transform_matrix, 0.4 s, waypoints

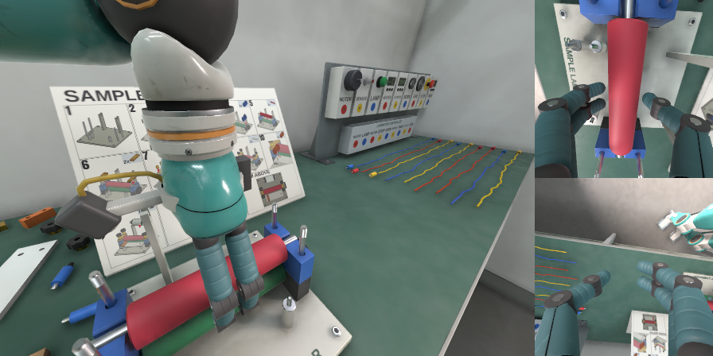R 388 -382 276, 0 0 -100, -71 70 0, 34, tips 0 -26 145, 12 25 147, -12 25 147. L 333 53 80, -1 0 -100, 83 56 0, 47, tips 0 33 145, 12 -32 147, -12 -32 146. Base. Head 0 26. Camera 200 0 266, 90 0 -44, 0 -100 0
right matrix: -0.703 -0.711 0.004 0.388 -0.711 0.703 0.003 -0.382 -0.005 -0.001 -1.000 0.276; gripper: 0.034; thumb: 0.000 -0.026 0.145; index: 0.012 0.025 0.147; middle: -0.012 0.025 0.147
left matrix: -0.557 0.830 -0.007 0.333 0.830 0.557 0.003 0.053 0.007 -0.004 -1.000 0.080; gripper: 0.047; thumb: 0.000 0.033 0.145; index: 0.012 -0.032 0.147; middle: -0.012 -0.032 0.146
base: 0.000 0.000 0.000
head: -0.001 0.451

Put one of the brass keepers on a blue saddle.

right matrix: -0.703 -0.711 0.005 0.388 -0.711 0.703 0.003 -0.382 -0.005 -0.001 -1.000 0.276
left matrix: -0.557 0.830 -0.006 0.334 0.830 0.557 0.003 0.054 0.006 -0.003 -1.000 0.123; gripper: 0.049; thumb: 0.000 0.033 0.146; index: 0.012 -0.033 0.147; middle: -0.012 -0.033 0.146
head: -0.002 0.451
